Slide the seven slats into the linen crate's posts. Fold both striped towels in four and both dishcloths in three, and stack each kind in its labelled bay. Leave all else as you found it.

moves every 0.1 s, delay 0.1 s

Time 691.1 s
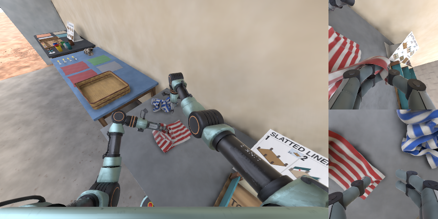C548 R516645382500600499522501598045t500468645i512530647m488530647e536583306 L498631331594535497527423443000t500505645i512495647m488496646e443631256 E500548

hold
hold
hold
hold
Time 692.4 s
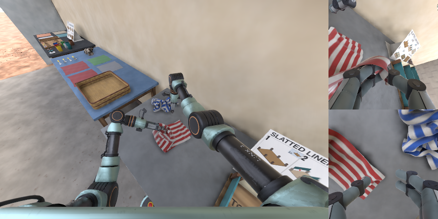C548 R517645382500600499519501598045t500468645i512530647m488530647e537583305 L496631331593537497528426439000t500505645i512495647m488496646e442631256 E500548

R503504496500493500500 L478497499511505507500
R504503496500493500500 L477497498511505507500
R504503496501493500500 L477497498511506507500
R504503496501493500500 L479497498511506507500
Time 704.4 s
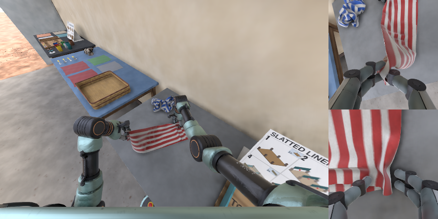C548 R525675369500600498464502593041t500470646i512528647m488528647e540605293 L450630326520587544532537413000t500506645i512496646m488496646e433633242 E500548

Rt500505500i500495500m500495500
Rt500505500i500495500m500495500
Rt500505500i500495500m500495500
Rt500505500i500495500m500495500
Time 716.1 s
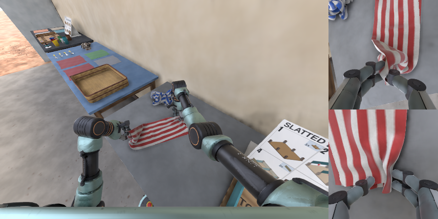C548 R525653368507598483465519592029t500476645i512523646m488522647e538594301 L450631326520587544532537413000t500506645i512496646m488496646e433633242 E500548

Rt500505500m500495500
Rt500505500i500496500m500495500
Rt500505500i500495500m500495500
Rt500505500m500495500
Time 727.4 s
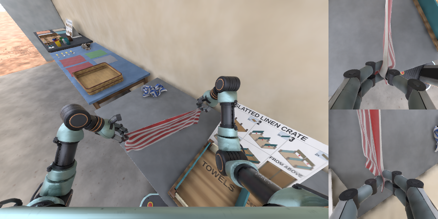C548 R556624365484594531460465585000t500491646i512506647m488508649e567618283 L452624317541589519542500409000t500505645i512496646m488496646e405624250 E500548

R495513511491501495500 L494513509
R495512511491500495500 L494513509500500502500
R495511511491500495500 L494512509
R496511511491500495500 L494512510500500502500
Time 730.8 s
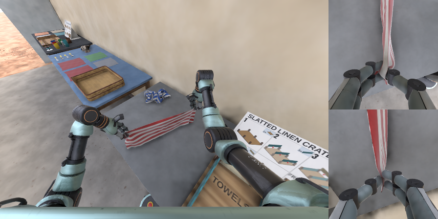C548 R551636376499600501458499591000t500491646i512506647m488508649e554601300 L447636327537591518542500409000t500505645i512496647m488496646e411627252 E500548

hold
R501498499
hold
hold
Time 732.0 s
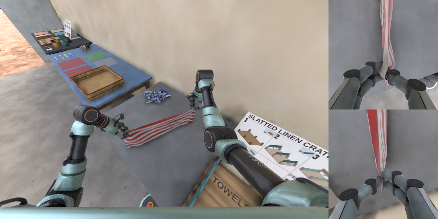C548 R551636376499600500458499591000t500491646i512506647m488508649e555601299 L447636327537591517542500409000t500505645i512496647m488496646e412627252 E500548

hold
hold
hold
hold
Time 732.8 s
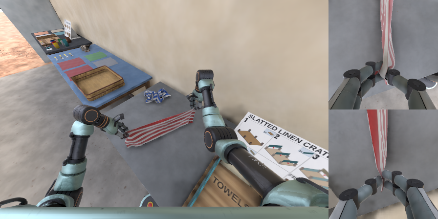C548 R551636376499600500458499591000t500491646i512506647m488508649e555601299 L447636327537591517542500409000t500505645i512496647m488496646e412627252 E500548

hold
hold
hold
hold
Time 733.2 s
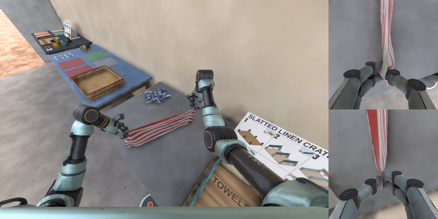C548 R551636376499600500458499591000t500491646i512506647m488508649e555601299 L447636327537591517542500409000t500505645i512496647m488496646e412627252 E500548

hold
hold
hold
R500502501 L499502500500500501500
R499506503 L498506502501500503500
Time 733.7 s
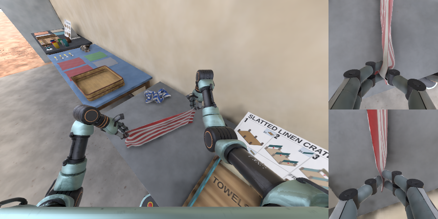C548 R551636376499600500458499591000t500491646i512506647m488508649e555601299 L447636327537591517542500409000t500505645i512496647m488496646e412627252 E500548

R497511506 L496510505501500505500
R496514509 L495514507501499507500
R495517511500499499500 L494518509502499509500
R494519512 L494520510502499511500
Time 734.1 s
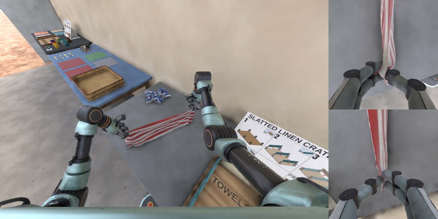C548 R550641378499600500458500591000t500491646i512506647m488508649e554599301 L446640329531593518543503410000t500505645i512496647m488496646e417628252 E500548

R495520511501499500500 L495520509501499511500
R496518510502500500500 L495519509499499511500
R496517509503500500500 L496518509498499511500
R496517509503500501500 L496516509498499512500
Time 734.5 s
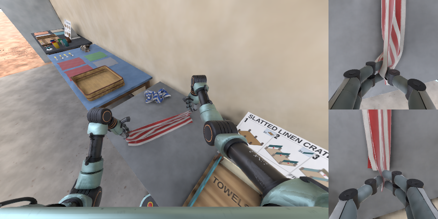C548 R548649383499600500457499590000t500491646i512506647m488508649e553594303 L444649334517597519543510410000t500505645i512496647m488496646e429631253 E500548

R496518509504500501500 L496516509497499511500
R496517509505500501500 L496517509496499509500
R495520510507499503500 L495520510495499506500
R495521511509499504500 L494521511494499503500
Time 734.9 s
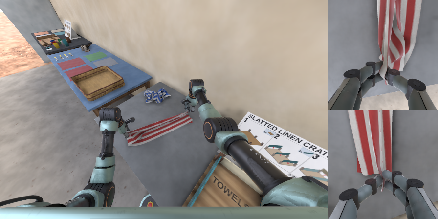C548 R546656387498600505458494590000t500491646i512506647m488508649e553592305 L442656338503599514542512410000t500505645i512496647m488496646e440631257 E500548

R496521509508500504500 L494520511494500502500
R496518508507500503500 L495517510495500501500
R497513507506500502500 L496513507496500501500
R497509504505500502500 L497509505
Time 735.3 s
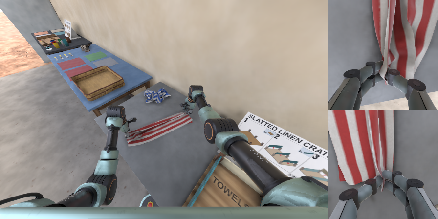C548 R544665392492598516458482589000t500491646i512506647m488508649e554593304 L439665342499600505542505410000t500505645i512496647m488496646e440629263 E500548

R499505501 L498504502499500500500
hold
hold
hold
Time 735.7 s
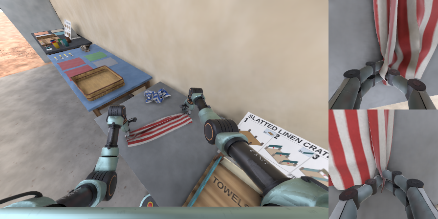C548 R543668393490597520458478588000t500491646i512506647m488508649e554593304 L439668344499600503543503410000t500505645i512496647m488496646e440628265 E500548

hold
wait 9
B507503500
B520510501
B533516501
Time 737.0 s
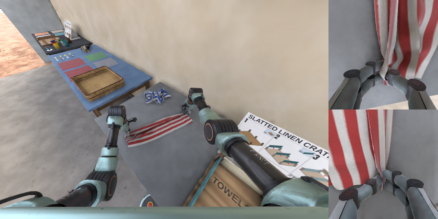C548 R543667394490597521458477588000t500491646i512506647m488508649e554594304 L438667345498600503543504410000t500505645i512496647m488496646e439628265 E500548

B538519501
B534517501
B522511500
hold
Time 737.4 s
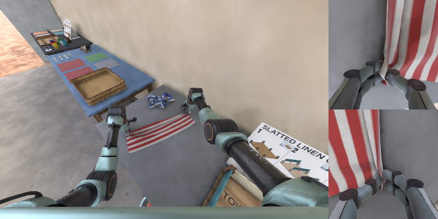C548 R543668393490598520458478588000t500491646i512506647m488508649e556593301 L439668343499600502543503410000t500505645i512496647m488496646e441628262 E500548

hold
hold
hold
R499501502
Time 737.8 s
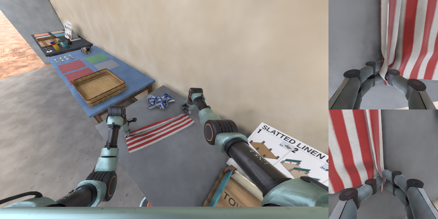C548 R543667394490597521458477588000t500491646i512506647m488508649e554594305 L438667344499600503543504410000t500505645i512496647m488496646e439628266 E500548

hold
hold
hold
hold
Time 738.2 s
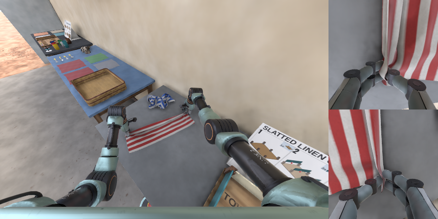C548 R543667393490597520458478588000t500491646i512506647m488508649e554593304 L439667344499600503543503410000t500505645i512496647m488496646e440628265 E500548

hold
R499499501502500501500t500532480i500477487m500471484 L498500503i500521487m500522487
R499498503504500502500t500520488i500488492m500482490 L497499506501500500500t500484489i500510493m500511493
R498499504505500502500t500496497i500509498m500505496 L496499507t500508498i500489499m500490499
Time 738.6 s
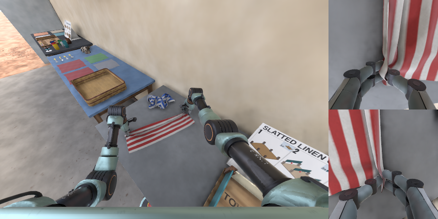C548 R543667394490597521458477588000t500491646i512506647m488508649e554594304 L438668344499600503543503410000t500505645i512496647m488496646e439628265 E500548

R498499505505500502500t500479499i500522499m500519497 L496500506501500501500t500525500i500475500m500477500
R497498506505500502500t500475500i500525500m500524499 L496501506502500501500t500528502i500474501m500473502
R497498505505500502500 L497500506i500480501m500479501
R497498505505500502500t500492500i500509500m500510500 L497499506t500508500i500491500m500490500
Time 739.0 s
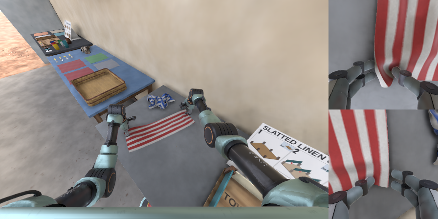C548 R542667397487595529459468586038t500472645i512527646m488526646e554597302 L436668348498600505543505410038t500528645i512473647m488474647e438627267 E500548

R497498504505500503500i500502500m500503500 L497499507501500501500t500502500i500497500m500497500
R497497505505500503500 L497499506
R497498505505500502500 L498499506501500500500
R497497505505500502500 L497499506502500500500
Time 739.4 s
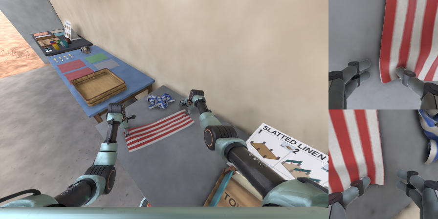C548 R540666399483592535461461583047t500467645i512531646m488531646e555599300 L435668351497600506543506410048t500533645i512468647m488468647e438626269 E500548

R497497504505500503500 L497499506
R497496505505500503500 L497499506501500501500
R498498505505500502500 L497498506
R497497505505500502500 L497499506501500500500
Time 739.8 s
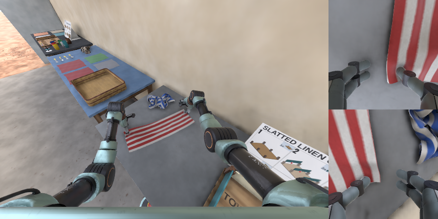C548 R539665402480589542462454580047t500467645i512531646m488531646e555601299 L434668354496600507543508410048t500533645i512468647m488468647e437625271 E500548

R497497504505500502500 L496499506501500500500
R498496504505500502500 L496498505501500501500
R498497503505500502500 L497498505501500501500
R498494503 L498495504
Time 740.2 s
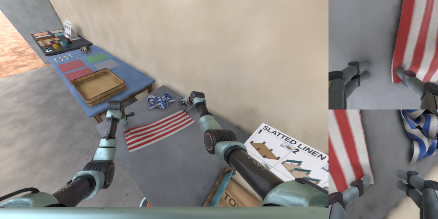C548 R538664404478585548464447577047t500467645i512531646m488531646e555602298 L432667357496600508543509410048t500533645i512468647m488468647e436624273 E500548

R498491503 L498491504501500500500
R498486503 L499486503
R498483502 L499482502
R499478502 L499479501
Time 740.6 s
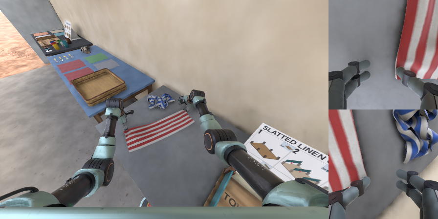C548 R537660406477584549464446576047t500467645i512531646m488531646e555602298 L432663358496599509543510410048t500533646i512468647m488468647e436623275 E500548

R500476501 L499477501
R500477499 L500477500
R500479499 L500479499
R500482499 L500483499
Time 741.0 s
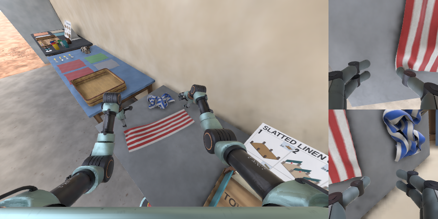C548 R537651406477584549464446576047t500467645i512531646m488531646e554602298 L431654359496599509543510410048t500533646i512468647m488468647e435621278 E500548

R500488499 L500488499
R500494499 L500493500
hold
hold
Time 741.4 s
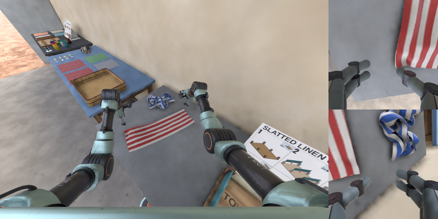C548 R537647407477584549464446576047t500467645i512531646m488531646e554602298 L431650359496599509543510410048t500533646i512468647m488468647e435620279 E500548

hold
R500498499500499499500t500496500i500505500m500505500 L500499499500502500500t500504500i500496500m500496500
R500497498500497498500t500493500i500508500m500508500 L501498500500505500500t500507500i500493500m500493500
R500496497500495496500t500493500 L501496502501509501500i500493500m500493500
R501496496500494494500 L502495503501512501500
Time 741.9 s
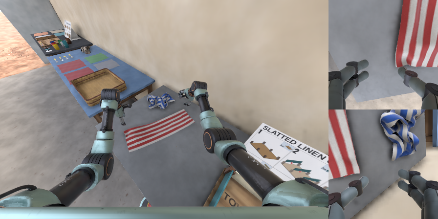C548 R537646406478585548461447575057t500463645i512536646m488536647e554601299 L431649360496599510538510408056t500537646i512464647m488464647e435620280 E500548

R501495495499492492500 L503494504501514501500t500502500
R501494495499491491500 L503493504501516502500
R501494495499490491500 L504493505501518502500
R501495494499490491500 L504493505501519502500
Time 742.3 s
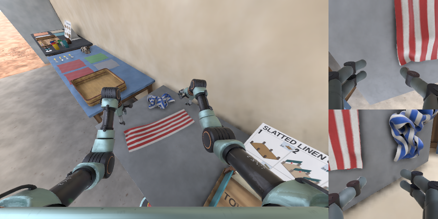C548 R537644405482587545446453570062t500460645i512539646m488539646e553601299 L432647362496599512517512402062t500540646i512461647m488461647e436619281 E500548

R500494494499490490500 L504493505501518501500
R500494494499490490500 L504493504501518501500
R500494495499490490500 L505493504501518502500
R501494495499491491500 L505493505501518502500
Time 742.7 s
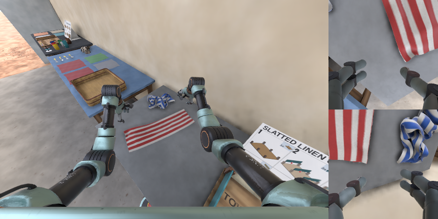C548 R538642403488590542431462561062t500460645i512539646m488539646e551600299 L434645364497599514490514401062t500540646i512461647m488461647e436618282 E500548

R501494494499490491500 L505493505501518502500
R500494494499490490500 L505493505501518501500
R499494494499490490500 L505494504501518501500
R500494494499490491500 L505494504501517502500
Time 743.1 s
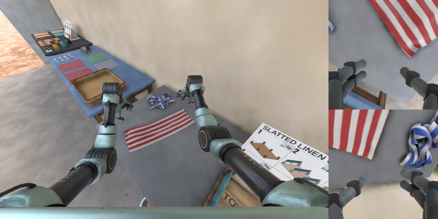C548 R538640401495592539418474551062t500460645i512539646m488539646e549599299 L436642366499599516465514408062t500540646i512461647m488461647e438616284 E500548

R501495494498490492500 L507493505501518502500
R501495494498489494500 L507493505501518502500
R500494494498488495500 L507494505500517502500
R501495494497488496500 L507494505500517503500
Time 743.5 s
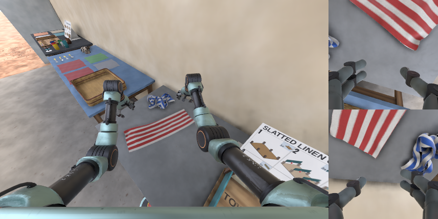C548 R538638398499593536409484537062t500460645i512539646m488539646e547599299 L439640369500599517441514420062t500540646i512461647m488461647e439615286 E500548

R501495494497488496500 L508493505500518503500
R502495494497488496500 L509494504499518503500
R501495493497488496500 L509494504499518503500
R501494494497488497500 L509494504500518503500
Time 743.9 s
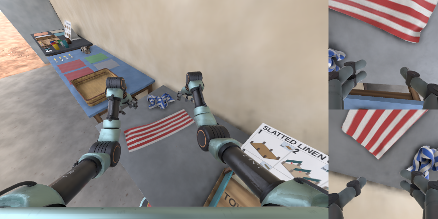C548 R539636396498595532403491521062t500460645i512539646m488539646e547598300 L443637371501599516422510438062t500540646i512461647m488461647e442612289 E500548

R501495493497488497500 L509494504500517503500
R501495493497488496500 L510494505500517503500
R501495494497488496500 L510494504499517502500
R500494494497488496500 L510494504499517502500
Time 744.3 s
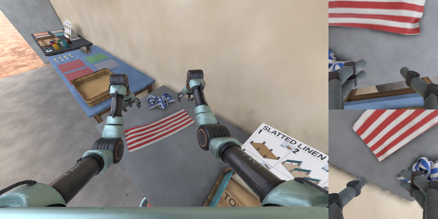C548 R539635394498596528400497504062t500460645i512539646m488539646e548598300 L446635374500599515408506460062t500540646i512461647m488461647e445610292 E500548

R499495494497487496500 L510494504500518503500
R499495495498488497500 L509495503500517503500
R500496497499493498500 L506496501500510502500
R500498498
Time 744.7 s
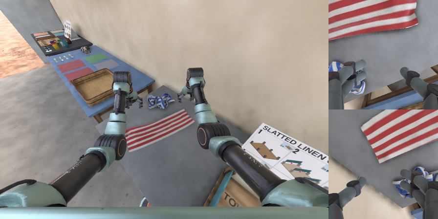C548 R539633392498597524401502486062t500460645i512539646m488539646e547597301 L450633375500599514401503484062t500540646i512461647m488461647e448607294 E500548

hold
hold
R499497497499495498500 L504498501500508501500
R498495496497490497500 L508496503500515502500
R497494496497487497500 L510494504499518502500
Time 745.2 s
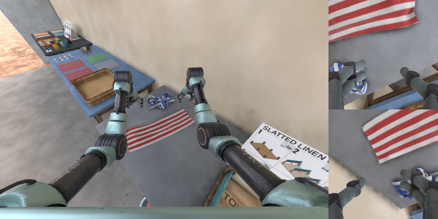C548 R539632391499597523402503483062t500460645i512539646m488539646e547596301 L451633376500599514401502489062t500540646i512461647m488461647e449606294 E500548

R497495496498487498500 L509494503499517502500
R496494496498486498500 L509493503499518502500
R496494496498486498500 L509494503498518502500
R496494495497486498500 L509494503498518502500
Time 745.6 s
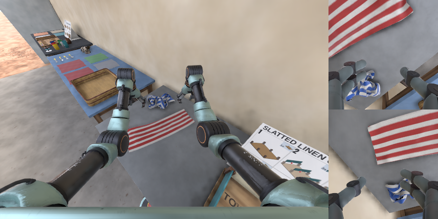C548 R537630390499598519407506464062t500460645i512539646m488539646e546594302 L455630377501599513401499515062t500540646i512461647m488461647e451603297 E500548

R497495495497486498500 L509494502499518501500
R496494495498486498500 L509494502499518501500
R495493495498487498500 L509494502499517502500
R495493496498487498500 L509494502499517502500
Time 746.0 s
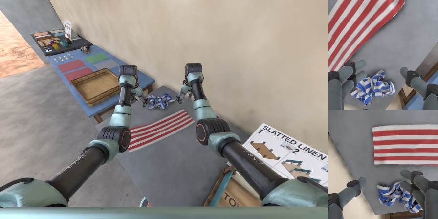C548 R535628388498599515417507445062t500460645i512539646m488539646e546593303 L459628379501599510409497541062t500540646i512461647m488461647e453599299 E500548

R495494495497486498500 L510494502499518502500
R495495495497486498500 L510495502499518501500
R494495495498486498500 L510494502499517501500
R494494495498486498500 L510494502498518502500
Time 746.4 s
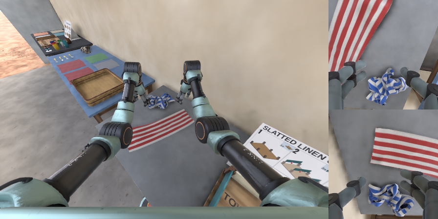C548 R533626386498599511429507430062t500460645i512539646m488539646e544590304 L463626380501600508422496563062t500540646i512461647m488461647e455595301 E500548

R494494494498486498500 L511494502498518502500
R494495495498486498500 L512495501499517501500
R493496495497485499500 L512495501499518501500
R492496495498485499500 L512496501499518501500
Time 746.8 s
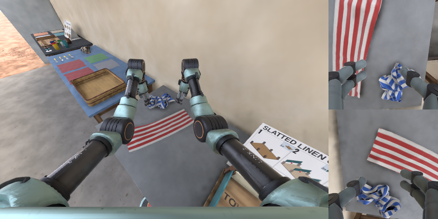C548 R531624385499600508446506416062t500460645i512539646m488539646e543589304 L468624381500600505441496581062t500540646i512461647m488461647e457591303 E500548

R491495496498484499500 L513496501499517500500
R489495496498484499500 L514496500499518500500
R489495497498484500500 L513495499499518501500
R488497497498484500500 L514495499499518501500
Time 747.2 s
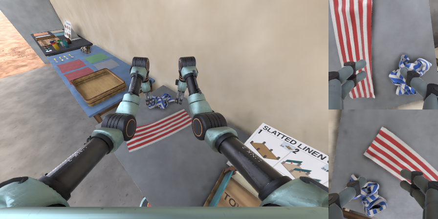C548 R527622383499600504467504406062t500460645i512539646m488539646e541586305 L473623382501600503464497593062t500540646i512461647m488461647e460586305 E500548

R487496498498484499500 L515496499499517500500
R488496498499485499500 L514497500499516500500
R490497498499488500500 L511498499499513500500
R493498498499491500500 L508497499499509500500
